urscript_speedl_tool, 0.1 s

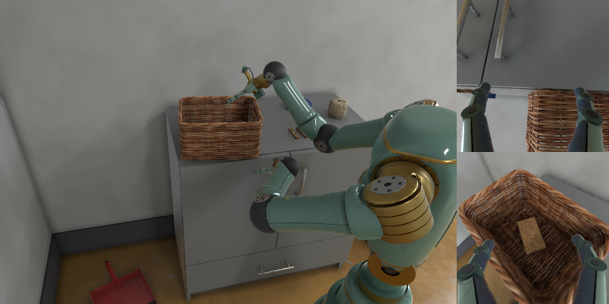R 46 536 1076, -60 68 43, 58 0 81, 81, tips 0 -46 96, 0 46 97. L 160 733 938, -15 64 75, -98 0 -19, 83, tips 0 50 96, 0 -49 97. Camera 1000, 2 58 82, 100 -3 0

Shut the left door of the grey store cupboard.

halt
